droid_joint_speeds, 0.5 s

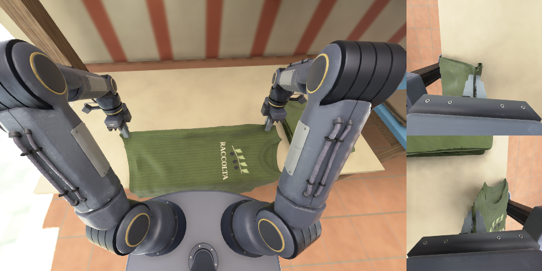R joints -22 37 -39 96 0 61 -104, 441 -275 146, -20 -1 -98, -98 -6 20, 6. L joints -14 29 -36 101 -6 59 -100, 401 329 147, -20 -1 -98, 98 7 -20, 4. Torso joints 534. Base. Camera 41 1 732, 52 0 -86, 1 -100 0

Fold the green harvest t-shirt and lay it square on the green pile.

[0.17, 0.36, 0.07, -0.37, 0.15, 0.09, -0.06, 0.94, 0.19, 0.36, 0.12, -0.34, 0.13, 0.05, -0.06, 0.95, 0.000, 0.000, 0.000, 0.000]
